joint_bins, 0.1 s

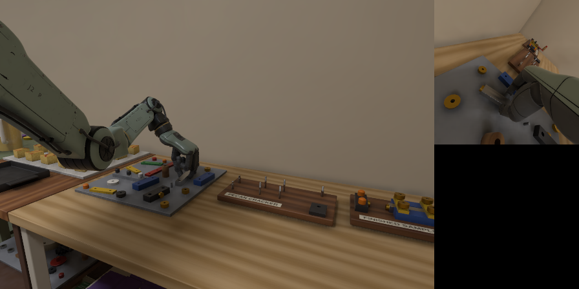R joints -16 41 64 -38 -106 86, 726 60 30, -1 0 -100, 16 -99 0, 6, tips 20 38 148, 21 73 150, 8 53 83, -13 48 74. Torso joints 617. Base. Camera -17 -432 362, 87 43 -24, 44 -90 0

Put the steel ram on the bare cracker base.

128 128 128 128 128 128 0 128 128 128 128 128 128 128 128 127 128 129 126 128 128 128 128
